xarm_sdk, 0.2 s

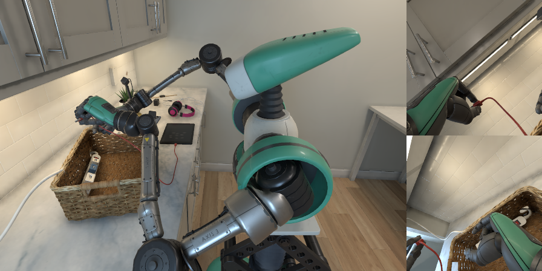R 604 -93 1130, -3 98 -20, 95 -3 -30, 21, tips 15 21 125, 15 72 126, 6 44 75, -10 41 66, -21 39 60. L 592 19 1222, 88 -7 -47, -45 16 -88, 0, tips 15 -37 124, 16 -53 126, 7 -45 63, -10 -43 56, -22 -42 51. Base. Camera 182 604 1494, 7 -88 -47, -100 -8 1
right.set_servo_cartesian([603.8, -92.8, 1129.8, -123.0, -69.0, 32.8])
right.set_gripper_position(189)
right.move_thumb(15.3, 21.4, 124.9)
right.move_index(15.5, 72.0, 125.7)
right.move_middle(6.1, 43.5, 74.8)
right.move_ring(-9.7, 40.6, 66.0)
right.move_little(-20.7, 39.2, 59.5)
left.set_servo_cartesian([591.9, 18.9, 1222.1, -118.1, 6.5, -97.8])
left.set_gripper_position(0)
left.move_thumb(15.3, -36.5, 124.2)
left.move_index(16.3, -53.1, 125.7)
left.move_middle(6.5, -45.1, 62.6)
left.move_ring(-9.9, -42.7, 56.1)
left.move_little(-21.8, -42.1, 50.6)
base.move(0.0, 0.0, 0.0)

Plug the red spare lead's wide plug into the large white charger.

right.set_servo_cartesian([612.5, -75.4, 1126.7, -98.0, -66.5, 9.1])
right.move_thumb(15.2, 21.3, 124.9)
right.move_index(15.4, 72.3, 125.7)
right.move_middle(6.3, 43.5, 75.2)
right.move_ring(-9.8, 40.7, 66.1)
right.move_little(-20.3, 39.2, 59.7)
left.set_servo_cartesian([608.5, 13.4, 1202.5, -114.8, -0.6, -92.1])
left.move_thumb(18.7, -58.6, 115.2)
left.move_index(21.3, -30.2, 114.8)
left.move_middle(6.5, -45.1, 62.5)
left.move_ring(-10.2, -42.2, 56.4)
left.move_little(-21.4, -41.9, 50.9)
base.move(-0.2, -0.2, 0.0)
